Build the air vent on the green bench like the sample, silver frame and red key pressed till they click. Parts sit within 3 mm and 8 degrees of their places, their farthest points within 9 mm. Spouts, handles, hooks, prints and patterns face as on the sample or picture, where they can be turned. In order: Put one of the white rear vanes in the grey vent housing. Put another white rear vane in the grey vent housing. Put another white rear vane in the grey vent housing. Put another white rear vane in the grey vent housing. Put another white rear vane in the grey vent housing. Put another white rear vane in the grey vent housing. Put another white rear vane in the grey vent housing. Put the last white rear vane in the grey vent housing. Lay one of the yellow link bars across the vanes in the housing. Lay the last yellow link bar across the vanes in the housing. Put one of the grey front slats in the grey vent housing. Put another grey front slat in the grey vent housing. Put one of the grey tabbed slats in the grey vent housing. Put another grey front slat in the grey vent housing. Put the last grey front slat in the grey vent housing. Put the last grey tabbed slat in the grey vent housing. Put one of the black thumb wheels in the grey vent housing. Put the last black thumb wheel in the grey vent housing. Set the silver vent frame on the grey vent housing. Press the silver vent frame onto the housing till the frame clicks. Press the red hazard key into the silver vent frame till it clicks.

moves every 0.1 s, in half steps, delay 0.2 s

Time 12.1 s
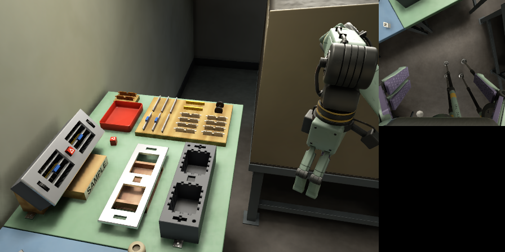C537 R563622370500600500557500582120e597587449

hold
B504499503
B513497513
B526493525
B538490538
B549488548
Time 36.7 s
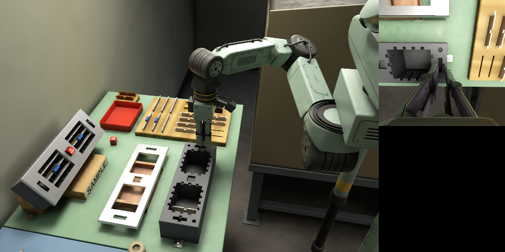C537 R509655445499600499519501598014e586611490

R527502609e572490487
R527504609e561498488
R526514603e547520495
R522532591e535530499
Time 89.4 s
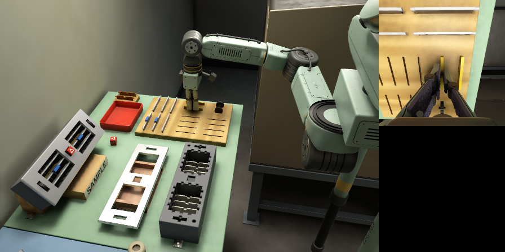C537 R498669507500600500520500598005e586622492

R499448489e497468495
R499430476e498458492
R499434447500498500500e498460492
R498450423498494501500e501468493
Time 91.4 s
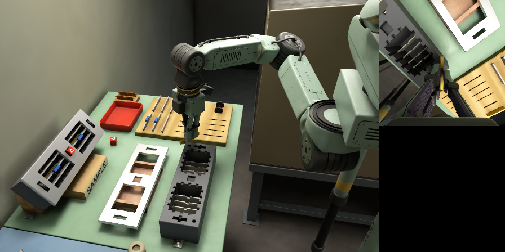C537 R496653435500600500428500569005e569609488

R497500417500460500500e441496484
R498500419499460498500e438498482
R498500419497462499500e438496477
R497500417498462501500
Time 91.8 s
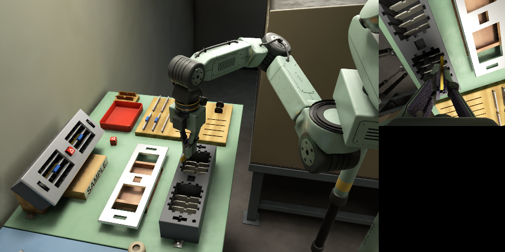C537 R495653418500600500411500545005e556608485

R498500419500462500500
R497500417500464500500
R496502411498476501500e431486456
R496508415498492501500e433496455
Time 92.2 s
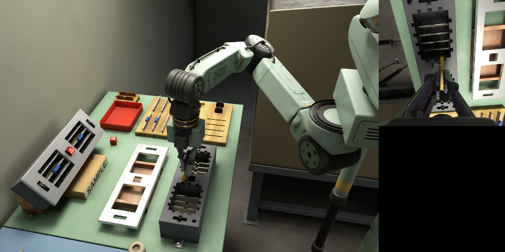C537 R495653402500600500403500523005e541607478

R499528438e447514468
R499546465e468522485
R498546487
R500534496
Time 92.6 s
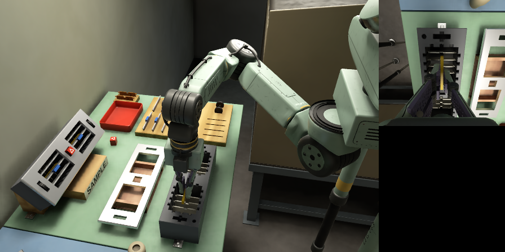C537 R494658389500600500402500519005e530608471

R500520500
hold
hold
hold
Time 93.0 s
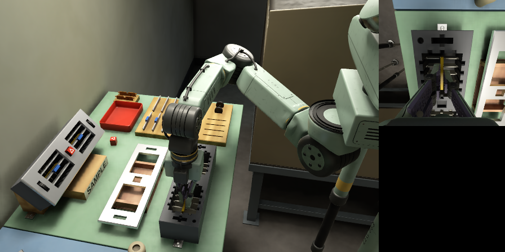C537 R494663388500600500402500519005e530610471

R501502502
R501506502
R501510502
R498510501
R498510501
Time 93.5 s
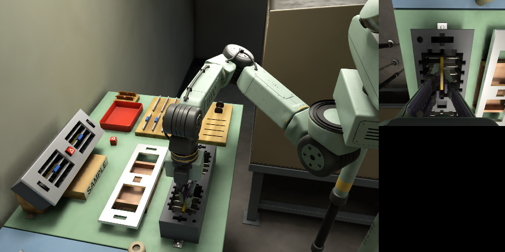C537 R494664389500600500402500519005e530611472

R500510500
R502508499
R500506500
R500502500
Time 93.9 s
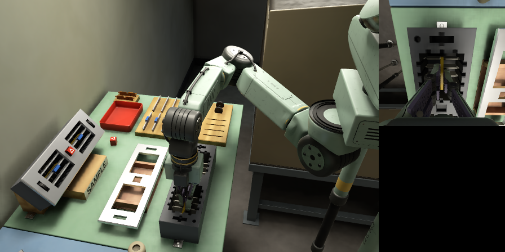C537 R494666389500600500402500519005e530612472

hold
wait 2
R500500500500500500510
R500500500500500500507
hold
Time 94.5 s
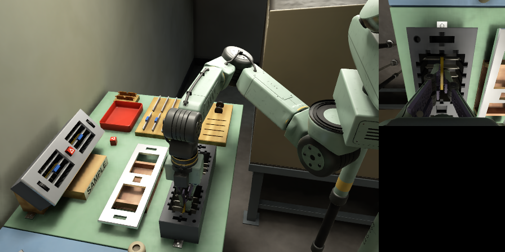C537 R494666389500600500402500519005e529612472

hold
R500498500
R500486500
R500472500
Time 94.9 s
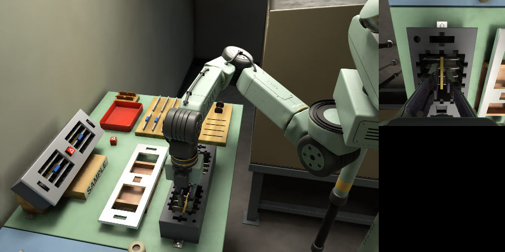C537 R494666389500600500402500519013e529612472

R501460502
R501454511e514476502
R501462535500502500500
R503476561500508500504
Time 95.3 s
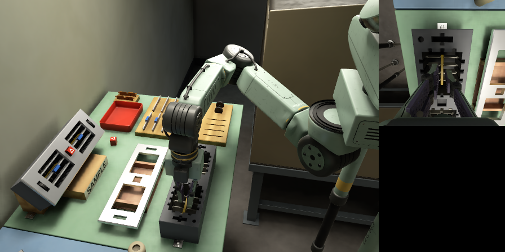C537 R494660389500600500402500519013e531609472

R503490579500520500500
R503498588502532499500e570506544
R504500594502540499500e578504542
R505500596500540500500e580504536
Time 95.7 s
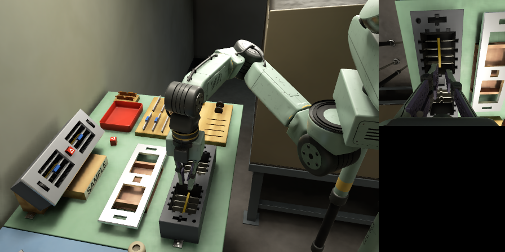C537 R495655405500600500405500532017e543610480

R505500596500540500500e578510533
R504500598502540499500e575506526
R505500596502540499500e572502520
R504500594500540500500
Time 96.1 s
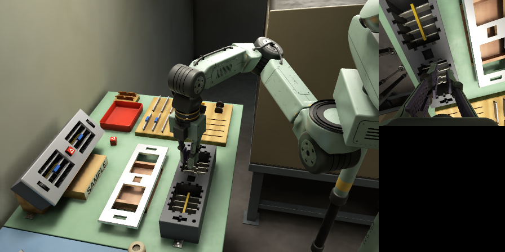C537 R496655422500600499417500555017e560612487

R505500596500540500500
R503500597502540499500e558502509
R504500594502540499500e552500506
R505500596502540499500e549502505
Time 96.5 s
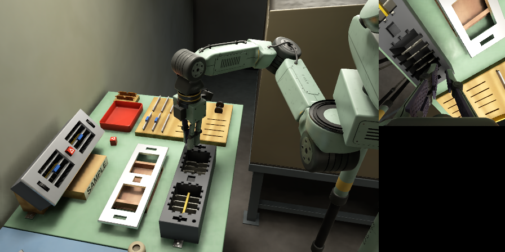C537 R497655443500600499436501577017e573613490

R505500598500540500500e544502503
R505500596501540502500e540498500
R505500596503540501500e533498499
R504500598502540499500e524500499
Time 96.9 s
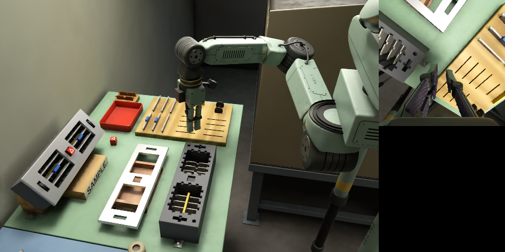C537 R498655465500600499464501593017e583613491

R504500594502538499500e520498499
R504500594502540499500e515498499
R505500596503540501500e511498499
R503500597501540502500e506498499
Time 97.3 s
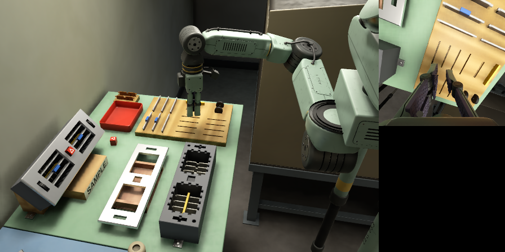C537 R499655483500600499489501599017e587613490

R504504594500532500500e500500500
R503510592502524499500e492506502
R503528583502514499500e493516504
R503542574e494524505
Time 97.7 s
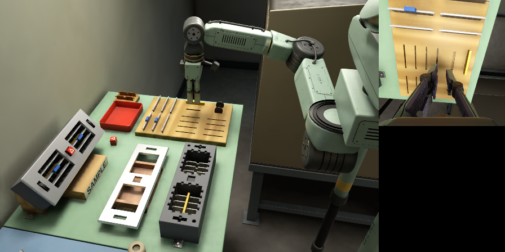C537 R500656506500600499517501599017e587614491

R501544548e500526504
R498534519e504520503
R497520504e503508501
hold
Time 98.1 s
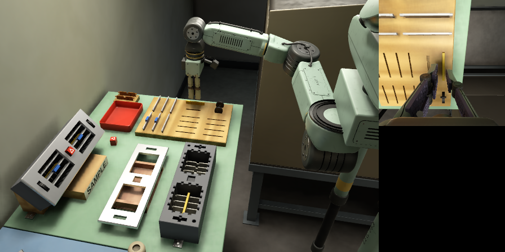C537 R500663516500600499520501598017e586618492

R499500498
hold
hold
hold
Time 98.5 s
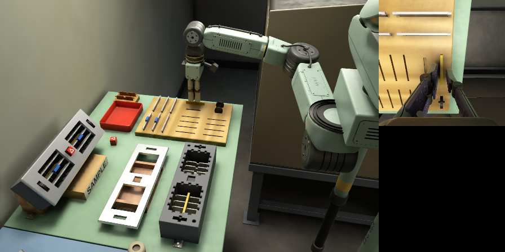C537 R500665516500600500519500598017e586618492

R500508500
R501516497
R502520499
R500518500
R500512500
